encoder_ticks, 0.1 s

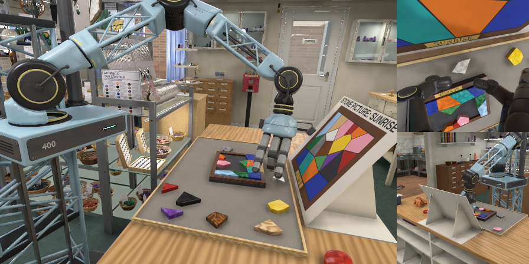R joints -64 57 -50 90 33 58 96, 685 336 45, 1 -24 -97, 3 -97 24, 43, tips 0 -34 158, 30 125 157, 0 32 160, -30 124 157. Torso joints 528. Camera 797 -408 383, -44 85 -30, 88 47 4
1317,2695,1477,3070,2428,2710,3140,43,0,-34,158,30,125,157,0,32,160,-30,124,157,528

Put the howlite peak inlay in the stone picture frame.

1319,2704,1477,3066,2432,2710,3155,43,0,-34,158,30,124,157,0,32,160,-30,124,157,528
